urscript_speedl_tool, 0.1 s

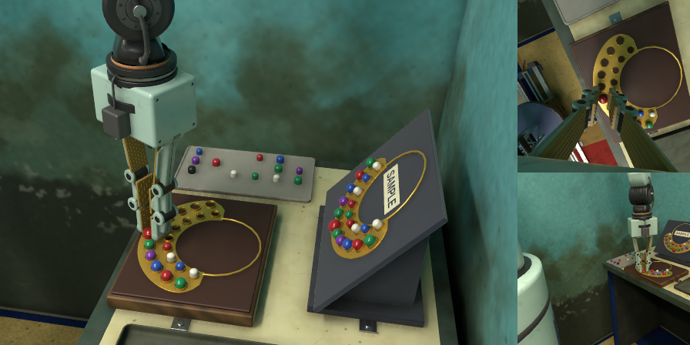R -140 583 742, 0 100 0, 78 0 -63, 18. Camera 639, 2 55 83, 100 -3 0

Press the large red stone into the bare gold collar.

speedl(in_tool([0.003, 0.001, -0.015, 0.00, 0.00, 0.00]), a=5)
rq_move(207)
